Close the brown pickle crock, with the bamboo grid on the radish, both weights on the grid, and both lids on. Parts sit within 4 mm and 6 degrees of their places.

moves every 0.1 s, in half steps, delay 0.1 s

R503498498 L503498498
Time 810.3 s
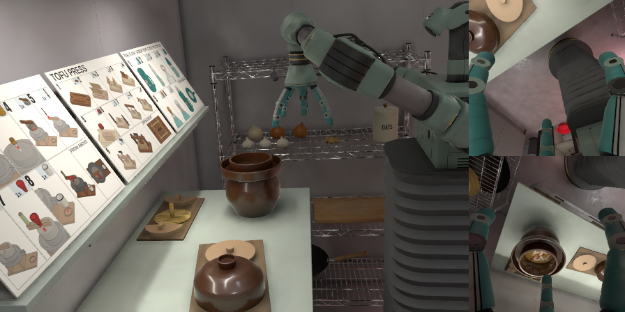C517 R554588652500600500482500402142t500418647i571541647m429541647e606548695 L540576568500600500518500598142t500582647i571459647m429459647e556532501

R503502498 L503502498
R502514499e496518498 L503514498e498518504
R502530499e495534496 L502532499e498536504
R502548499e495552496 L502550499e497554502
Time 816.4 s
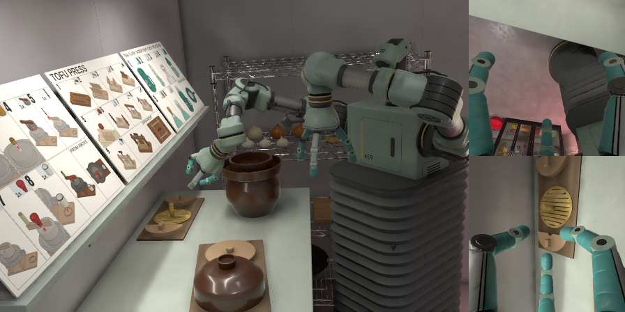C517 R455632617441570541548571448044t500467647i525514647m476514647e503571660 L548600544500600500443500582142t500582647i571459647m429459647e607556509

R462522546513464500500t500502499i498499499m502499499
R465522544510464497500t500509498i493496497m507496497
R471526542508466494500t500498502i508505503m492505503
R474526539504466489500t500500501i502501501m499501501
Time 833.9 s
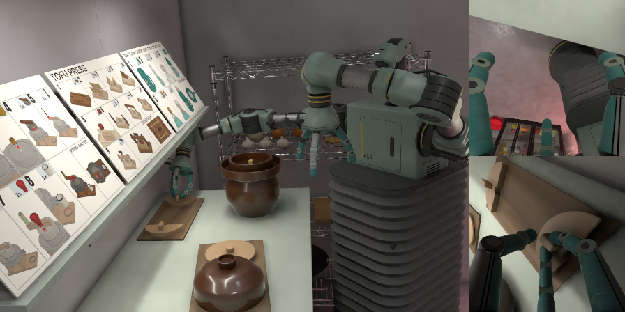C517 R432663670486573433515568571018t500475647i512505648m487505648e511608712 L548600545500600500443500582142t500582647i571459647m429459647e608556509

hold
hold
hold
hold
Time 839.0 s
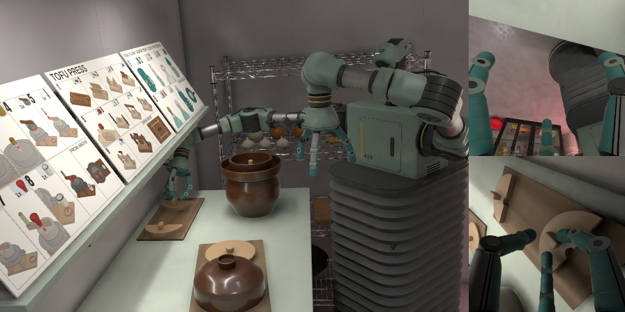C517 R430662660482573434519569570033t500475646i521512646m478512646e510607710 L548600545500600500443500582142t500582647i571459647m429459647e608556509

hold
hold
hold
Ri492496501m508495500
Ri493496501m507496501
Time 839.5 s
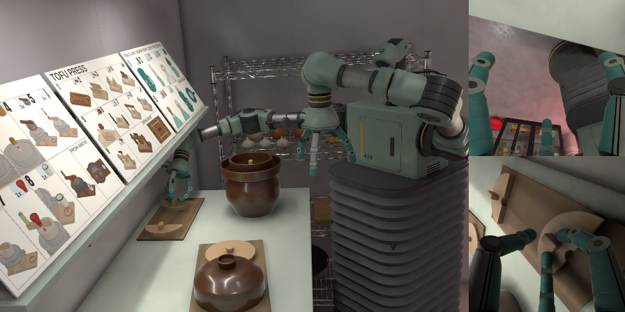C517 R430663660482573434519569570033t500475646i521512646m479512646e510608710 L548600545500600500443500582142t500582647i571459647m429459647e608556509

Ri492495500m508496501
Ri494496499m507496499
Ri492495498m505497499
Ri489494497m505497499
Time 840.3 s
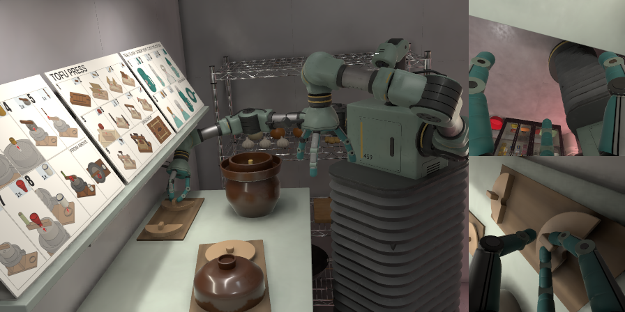C517 R430663660483573434519568570019t500475647i511505648m486505648e510608710 L548600545500600500443500582142t500582647i571459647m429459647e608556509

Ri488499494m520498491
hold
hold
R503496500
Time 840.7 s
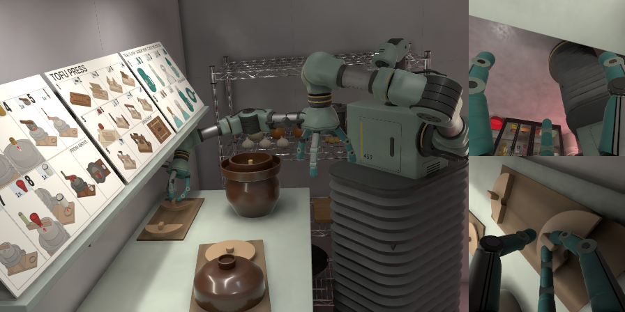C517 R430663660483573434519568570019t500475647i513506648m488507648e510608710 L548600545500600500443500582142t500582647i571459647m429459647e608556509

R503494498
R502486493498502501500
R502476483496504501500
R500470467490508503500
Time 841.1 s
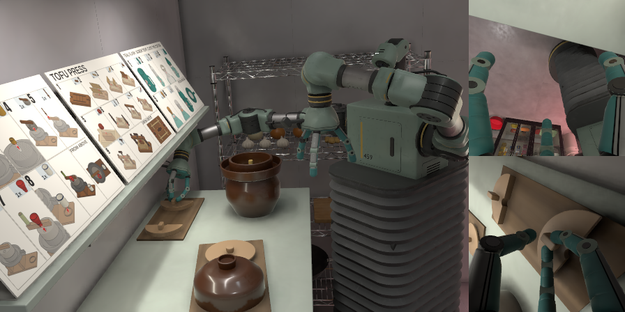C517 R430662660482573434519569570019t500475647i514506648m489507648e510608710 L548600545500600500443500582142t500582647i571459647m429459647e608556509

R499470448484512505500
R499470426479516506500
R502472406478522504500
R511474392478524501500
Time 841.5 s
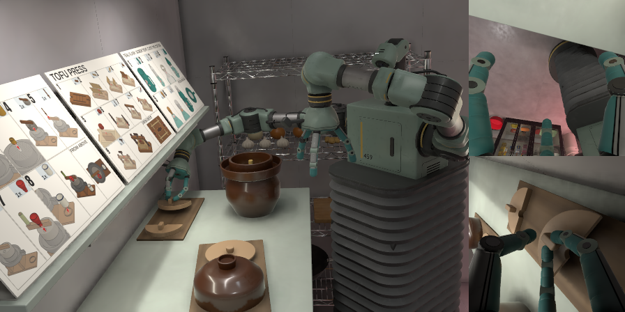C517 R429658650475565429523576561020t500475647i514507648m489507648e511608712 L548600545500600500443500582142t500582647i571459647m429459647e608556509

R519476388480526497500e495494494
R526480398485526494500
R527482412491524492500
R529486428497522492500
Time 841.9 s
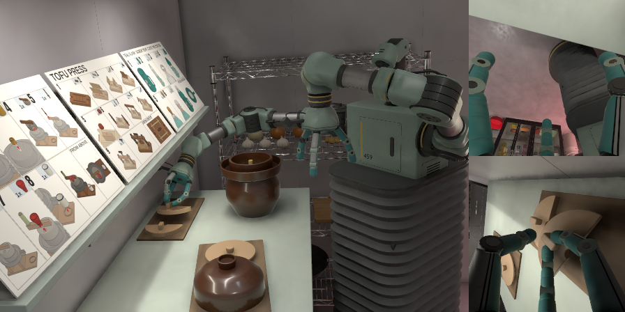C517 R431655630465559427533581549020t500475647i514507648m489507648e511607712 L548600544500600500443500582142t500582647i571459647m429459647e608556509

R529486438500518493500
R529486448501518494500
R528486454502516493500
R528484461504516492500
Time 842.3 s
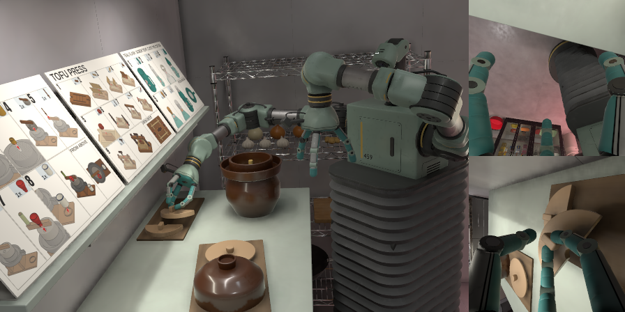C517 R435653620459560431542579544020t500475647i514507649m489507648e509602709 L548600545500600500443500582142t500582647i571459647m429459647e607556509

R530482463507516492500e487454470
R531480464510518493500e486452465
R535478464511520492500
R536474465513522490500
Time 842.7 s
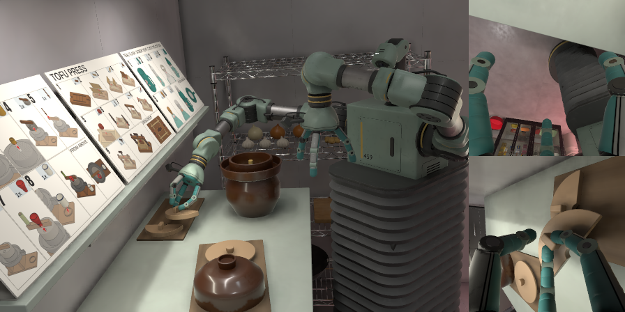C517 R440651613456565438550575543020t500475647i514507649m489508648e507594705 L548600545500600500443500582142t500582647i571459647m429459647e607556509

R536472468513524490500
R536468471514524492500
R538466474514526492500
R540460477514528492500
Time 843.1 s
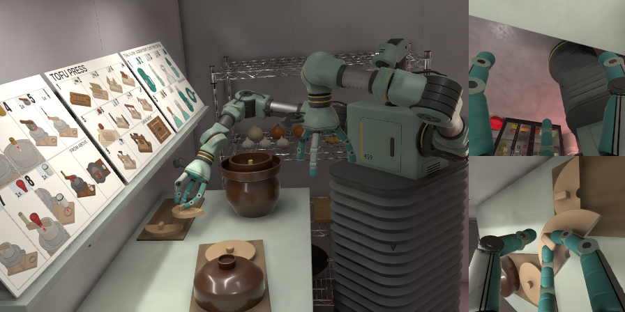C517 R446647608451572451560569541020t500475647i514507649m489508648e506588699 L548600545500600500443500582142t500582647i571459647m429459647e607556509

R543454480514534492500
R547442482512540493500
R550430487514548495500
R554416495512556499500e510412427
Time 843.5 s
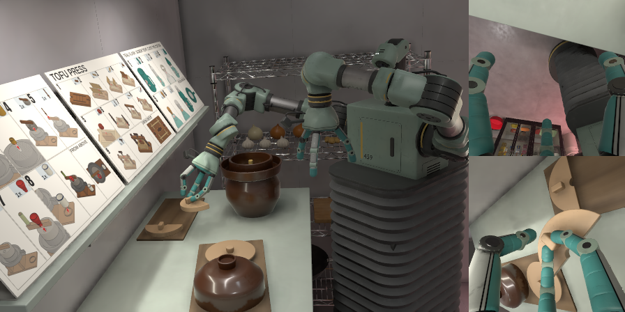C517 R453639605446578468571562531020t500475647i514507649m489508648e505579691 L548600545500600500443500582142t500582647i571459647m429459647e607556509

R555404504511564504500e520402420
R559394516509570508500e532396419
R565392526508576511500
R574400539504580509500
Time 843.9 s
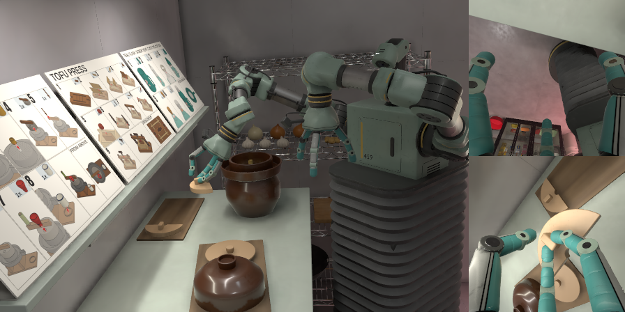C517 R462623607437577496577563505020t500475647i514507649m489508648e508563679 L548600544500600500443500582142t500582647i571459647m429459647e607556509

R586414551502580506500
R597436562498580501500
R602456573496582498500
R598478581494582499500
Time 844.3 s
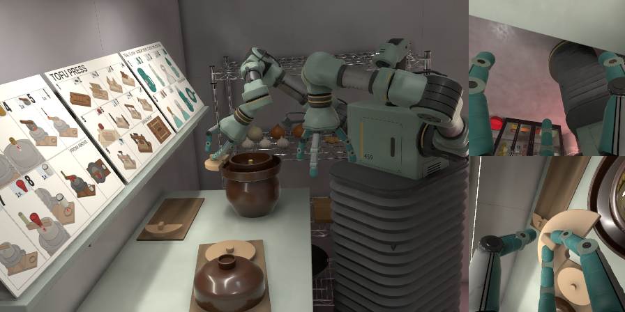C517 R477609617440575526568566469020t500475647i514507649m489507648e517547670 L548600544500600500443500582142t500582647i571459647m429459647e607556509

R590492587497582500500
R580502593500582500500
R570506593503582500500
R558512591504578499500
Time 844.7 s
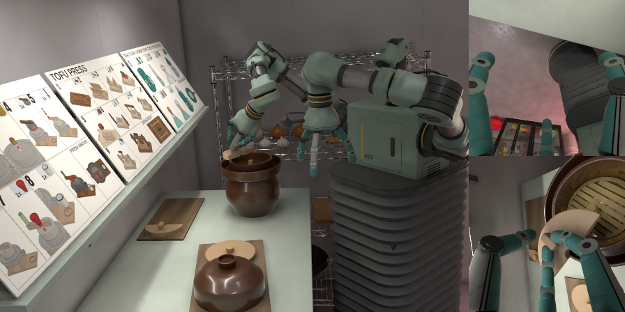C517 R493608634459576551544565438020t500475647i514507649m489507648e521542671 L548600544500600500443500582142t500582647i571459647m429459647e607556509

R550516583507572500500
R538520567506556498500
R526520545506540498500
R515512524503522498500
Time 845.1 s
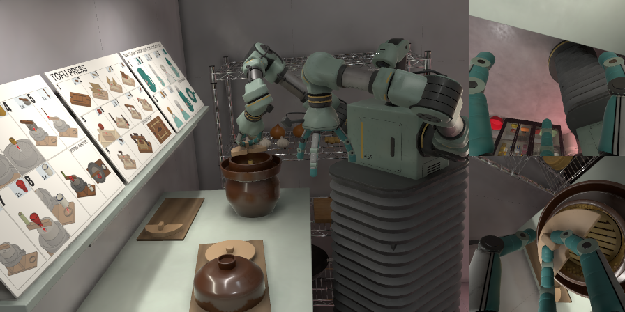C517 R501611648483574565516567428020t500475647i514507649m489507648e520544675 L548600545500600500443500582142t500582647i571459647m429459647e607556509

hold
hold
R504496499
hold
R503498500
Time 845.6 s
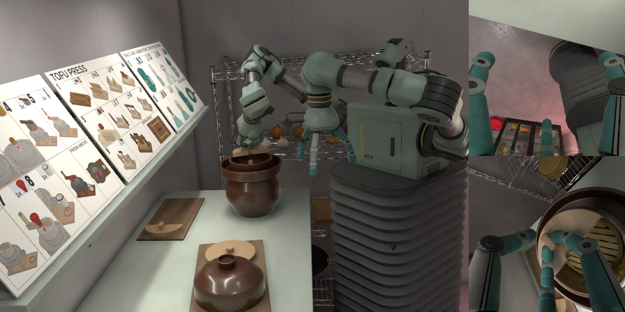C517 R503612650488573567512568428020t500475647i514507649m489508648e519546676 L548600544500600500443500582142t500582647i571459647m429459647e607556509

R500500500
R497500502
R495502504503502500500
R496502505
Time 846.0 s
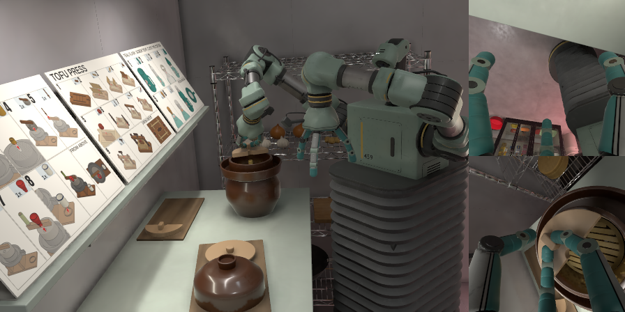C517 R502613650488573567512568428020t500475647i514507649m489508648e519546676 L548600545500600500443500582142t500582647i571459647m429459647e607556509

R500506503
R503510500
R503520500
R503526500
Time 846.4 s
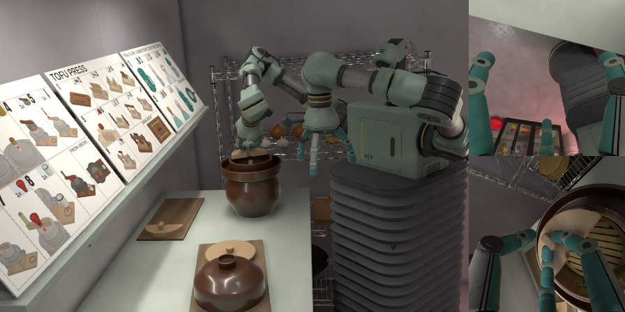C517 R501615651489572568511569429020t500475647i514507649m489507648e518547676 L548600545500600500443500582142t500582647i571459647m429459647e607556509

R503534500
R503540498
R502542499
R503542500
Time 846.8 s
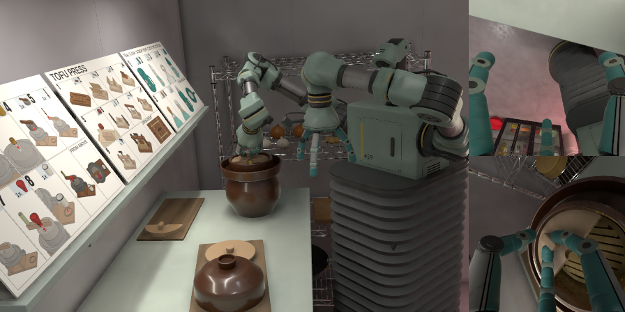C517 R501622651489572568511569429020t500475647i514507649m489508648e514551676 L548600544500600500443500582142t500582647i571459647m429459647e607556509

R503536500
R504532499
R504522499
R503516500
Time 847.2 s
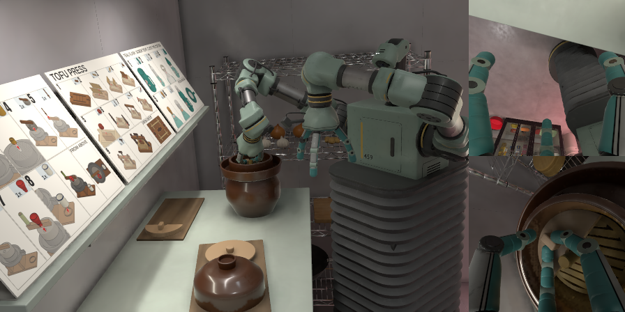C517 R501630651489572568511569429020t500475647i514507649m489508648e510558675 L548600545500600500443500582142t500582647i571459647m429459647e607556509

R503506500
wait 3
Ri498500499m500500499
Ri499500500m500500501
Rt500498500i501501500m499501500
R501498502t500497500i502502500m499502500
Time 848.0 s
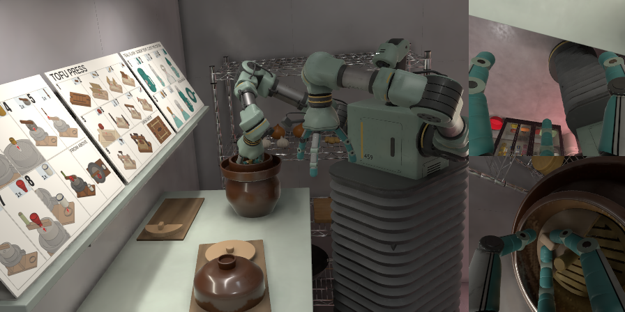C517 R501631651489572568511569428020t500475647i515505648m488506648e510558675 L548600544500600500443500582142t500582647i571459647m429459647e607556509

R501480502t500495500i503503500m498502499
R503458500i507506499m493505499
R503438500t500499500i506506499m491506499
R502430496498498501500t500503500m493504500
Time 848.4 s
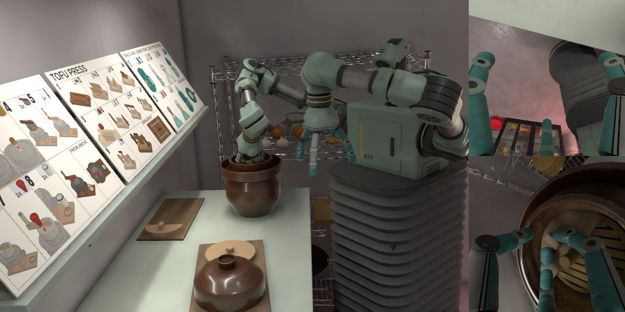C517 R501627651489572568511569428031t500470647i519509648m484509647e511557675 L548600545500600500443500582142t500582647i571459647m429459647e607556509

R492440483497486500500t500505500i501502499
R481454464494472499500
R462466443493454498500
R448472424490440497500t500501500
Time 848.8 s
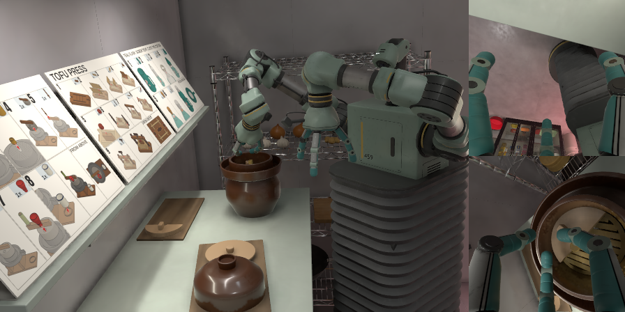C517 R499617647482574565519567428033t500475647i522512646m479512647e516549675 L549600545500600500443500582142t500582647i571459647m429459647e607556509

R437478412491428494500
R429488408493422490500
R421502414500420490500
R416516421506420491500
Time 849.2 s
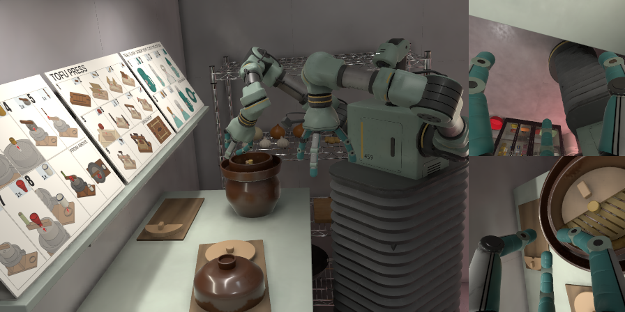C517 R484614629458579546555562444033t500475647i521512646m479512647e517547669 L549600544500600500443500582142t500582647i571459647m429459647e607556509

R420530433504420492500
R425540444500420493500
R436546458493420490500
R448548467487420490500
